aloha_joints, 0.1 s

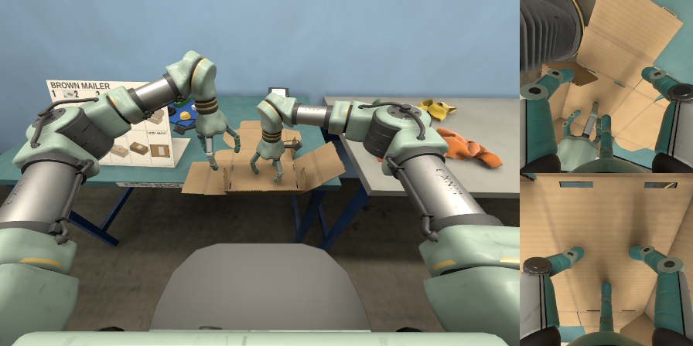R joints 92 13 -98 78 -117 100 63, 549 -34 18, -1 1 -100, -87 49 1, 74, tips 0 -45 146, 39 22 147, -38 22 147. L joints 91 27 -79 83 -129 126 69, 538 135 108, -9 -6 -99, 55 83 -10, 106, tips 0 64 147, 52 -30 147, -51 -29 147. Torso joints 254. Base. Head 0 47. Camera 103 1 489, 68 0 -73, 0 -100 0
[1.589, 0.476, -1.383, 1.448, -2.244, 2.200, 1.203, 0.74, 0.000, 0.064, 0.147, 0.052, -0.030, 0.147, -0.051, -0.029, 0.147, 1.604, 0.233, -1.708, 1.364, -2.041, 1.742, 1.095, 0.52, 0.000, -0.045, 0.146, 0.039, 0.022, 0.147, -0.038, 0.022, 0.147, 0.254, 0.000, 0.000, 0.000, 0.002, 0.823]

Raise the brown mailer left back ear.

[1.564, 0.446, -1.343, 1.223, -2.304, 2.156, 1.326, 0.63, 0.000, 0.057, 0.147, 0.043, -0.025, 0.147, -0.041, -0.023, 0.147, 1.585, 0.233, -1.715, 1.371, -2.059, 1.724, 1.114, 0.56, 0.000, -0.045, 0.146, 0.041, 0.023, 0.148, -0.045, 0.024, 0.147, 0.255, 0.000, 0.000, 0.000, 0.002, 0.823]
